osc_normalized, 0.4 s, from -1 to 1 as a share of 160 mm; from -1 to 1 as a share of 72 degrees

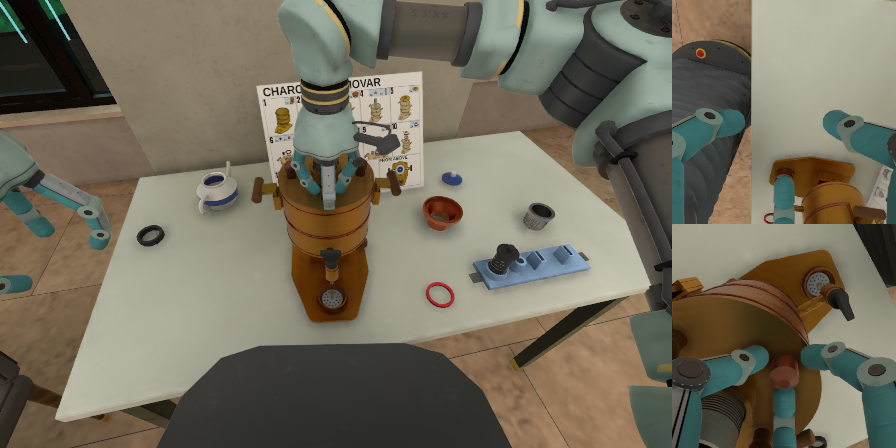R 475 6 244, 1 0 -100, -54 84 -1, 30, tips 0 -22 147, 21 12 146, -20 12 146. L 314 309 309, 0 0 -100, 70 72 0, 68, tips 0 42 146, 36 -21 146, -36 -21 147. Base. Camera 104 0 572, 67 -1 -74, -2 -100 0

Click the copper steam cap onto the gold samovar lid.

[-0.001, 0.000, 0.078, 0.000, 0.000, 0.000, 0.58, 0.000, 0.000, 0.000, -0.007, 0.000, 0.000, 0.000, 0.000, 0.000, 0.000, 0.000, 0.000, 0.000, 0.000, 0.000, 0.04, 0.000, 0.000, 0.000, 0.000, 0.000, 0.000, 0.000, 0.000, 0.000, 0.000, 0.000, 0.000]
